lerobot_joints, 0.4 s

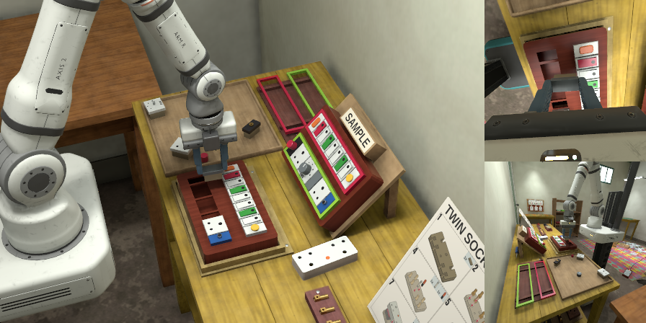R joints -17 23 134 1 23 -70, 413 109 109, 0 1 -100, 100 -8 0, 42. Torso joints 537. Base. Camera 177 -1162 1225, 18 74 -65, 96 -28 -6
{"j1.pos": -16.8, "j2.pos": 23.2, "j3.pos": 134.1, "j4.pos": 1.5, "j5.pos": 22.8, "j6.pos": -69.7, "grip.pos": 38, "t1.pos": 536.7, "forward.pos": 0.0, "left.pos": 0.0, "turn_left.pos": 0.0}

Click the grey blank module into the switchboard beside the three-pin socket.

{"j1.pos": -5.4, "j2.pos": 22.0, "j3.pos": 141.2, "j4.pos": 0.1, "j5.pos": 16.9, "j6.pos": -84.5, "grip.pos": 29, "t1.pos": 536.7, "forward.pos": 0.1, "left.pos": 0.0, "turn_left.pos": 0.0}
